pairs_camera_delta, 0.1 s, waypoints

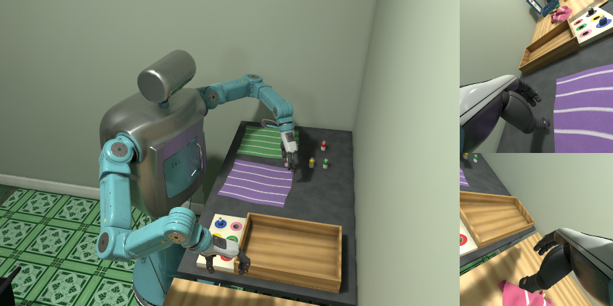R -10 317 1039, 4 81 58, 100 -7 3, 65, tips 15 7 125, 21 87 125, 4 87 125. L 242 44 1581, 3 82 57, -32 -54 78, 38, tips 15 -20 124, 22 -73 125, 4 -73 126. Base. Camera 1072, -4 -81 -58

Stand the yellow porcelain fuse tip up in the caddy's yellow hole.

R: position x=+0 y=+0 z=+0 rotation rx=+0.0 ry=+0.0 rz=+0.0 grip=+1 thumb thumb_x=+0 thumb_y=+0 thumb_z=+0 index index_x=+0 index_y=+1 index_z=+0 middle middle_x=+0 middle_y=+1 middle_z=+0 | L: position x=+93 y=-41 z=+72 rotation rx=+0.0 ry=-10.0 rz=-7.3 grip=-1 thumb thumb_x=+0 thumb_y=+0 thumb_z=+0 index index_x=+0 index_y=+1 index_z=+0 middle middle_x=+0 middle_y=+0 middle_z=+0 | base forward=+0 left=+0 turn_left=+0.0
